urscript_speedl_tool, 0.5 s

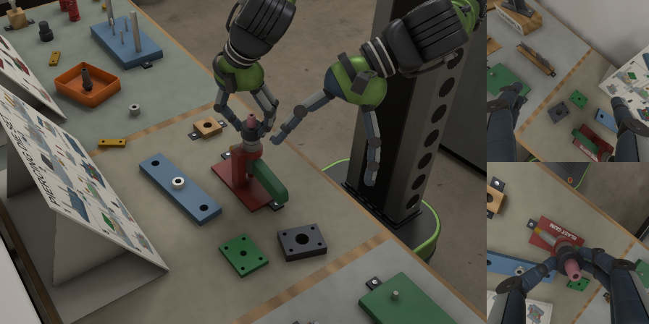R 10 679 818, 18 98 -7, 92 -20 -33, 30, tips 0 -23 143, 12 23 146, -12 26 146. L 119 570 617, -38 77 -52, -91 -19 38, 126, tips 0 75 145, 12 -74 147, -12 -74 147. Base. Camera 823, 0 69 73, 100 0 0

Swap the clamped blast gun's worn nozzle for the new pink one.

speedl(in_tool([0.002, 0.005, 0.002, 0.01, -0.42, 2.20]), a=5) # right
rq_move(225) # right
set_thumb([0.000, 0.000, 0.000]) # right
set_index([0.000, 0.000, 0.000]) # right
set_middle([0.000, 0.000, 0.000]) # right
speedl(in_tool([0.000, 0.000, -0.001, 0.00, 0.00, 0.00]), a=5) # left
rq_move(0) # left
set_thumb([0.000, 0.000, 0.000]) # left
set_index([0.000, 0.000, 0.000]) # left
set_middle([0.000, 0.000, 0.000]) # left
set_base([0.000, 0.000, 0.000])
